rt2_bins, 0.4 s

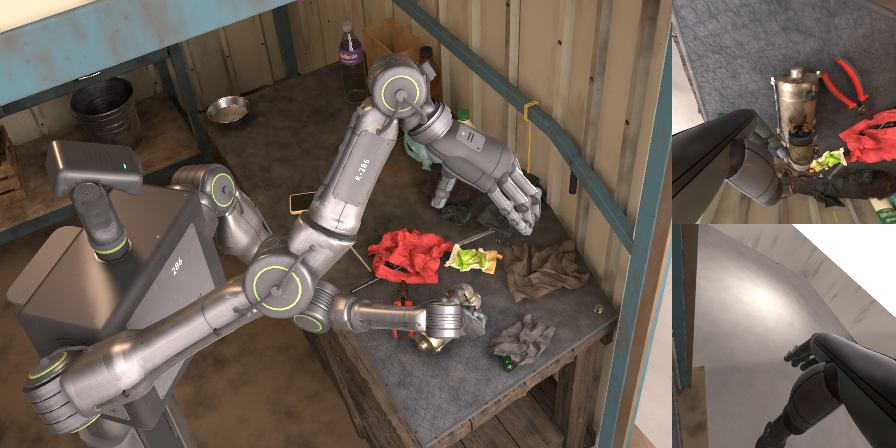R 703 97 847, 0 0 -100, 100 0 0, 114, tips 18 -13 147, 25 124 148, 5 125 149, -15 125 145, -33 123 122. L 564 494 135, -4 98 -18, -19 17 97, 17, tips 18 -31 148, 18 -80 149, 7 -52 88, -12 -48 78, -26 -47 71. Camera 902 -801 1727, -32 64 -70, 94 33 -13

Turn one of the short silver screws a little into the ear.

0 128 128 128 128 128 128 0 128 128 128 128 128 128 128 128 128 128 128 128 128 128 128 131 126 121 128 128 128 216 128 128 128 128 128 128 128 128 128 128 128 128 128 128 128
